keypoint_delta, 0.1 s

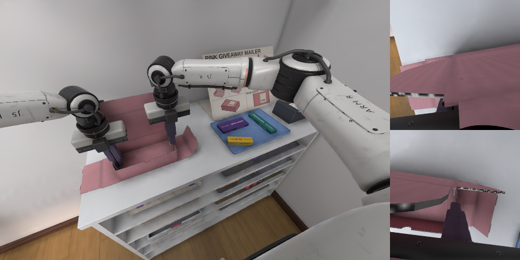R -87 391 382, -2 100 6, 91 0 41, 0. L -273 432 308, -2 100 6, 92 0 39, 1. Base. Head -22 42. Camera 447, 0 67 74, 100 0 0

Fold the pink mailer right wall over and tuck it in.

R499508501500500500500500500 L498504503513500501491500492 B500500500
